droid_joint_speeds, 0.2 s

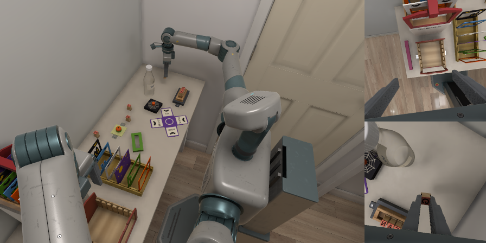R joints 115 78 -115 85 -85 90 -13, 527 -649 106, 0 0 -100, 32 -95 0, 18. L joints -15 134 45 111 138 -93 46, 425 303 405, 0 0 -100, 0 -100 0, 128. Torso joints 667. Base. Camera 190 431 989, 11 -64 -76, -95 -29 11

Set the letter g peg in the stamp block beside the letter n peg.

[0.39, 0.23, -0.29, 0.53, -0.07, 0.07, 1.71, 1.00, 0.00, 0.01, 0.00, -0.02, 0.01, -0.01, -0.01, 0.00, -0.007, 0.000, 0.000, 0.00]
